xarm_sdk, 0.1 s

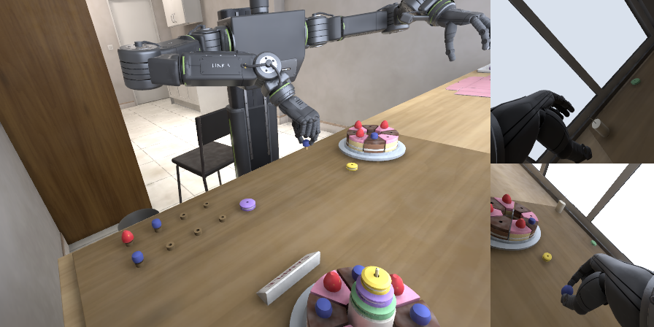R 464 -80 108, -4 6 -100, 87 50 -1, 7, tips 12 26 104, 13 52 105, 6 38 53, -9 35 47, -18 35 43. L 543 331 271, 37 2 -93, -93 -5 -37, 60, tips 13 -3 105, 17 -76 105, 4 -75 105, -10 -76 102, -23 -77 91. Base. Camera 1001 -426 369, -85 28 -44, 36 93 -11
right.set_servo_cartesian([463.7, -79.9, 107.7, -179.6, -3.9, 119.9])
right.set_gripper_position(69)
right.move_thumb(12.5, 25.9, 103.9)
right.move_index(12.9, 52.3, 104.7)
right.move_middle(5.6, 37.8, 52.8)
right.move_ring(-8.7, 35.2, 47.1)
right.move_little(-18.2, 34.9, 42.6)
left.set_servo_cartesian([543.4, 330.6, 271.3, -158.1, -0.1, -87.0])
left.set_gripper_position(631)
left.move_thumb(12.8, -3.0, 104.6)
left.move_index(17.5, -75.6, 105.3)
left.move_middle(3.7, -75.4, 105.4)
left.move_ring(-10.3, -76.1, 102.2)
left.move_little(-22.9, -77.2, 90.6)
base.move(0.0, 0.0, 0.0)

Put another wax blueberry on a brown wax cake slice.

right.set_servo_cartesian([443.5, -10.8, 114.2, -179.7, -4.2, 119.9])
right.set_gripper_position(0)
right.move_thumb(13.5, 36.1, 100.9)
right.move_index(14.7, 43.2, 101.8)
right.move_middle(5.6, 37.9, 52.7)
right.move_ring(-8.4, 34.9, 47.4)
right.move_little(-17.7, 34.4, 42.9)
left.set_servo_cartesian([543.4, 330.8, 271.2, -158.1, -0.1, -87.0])
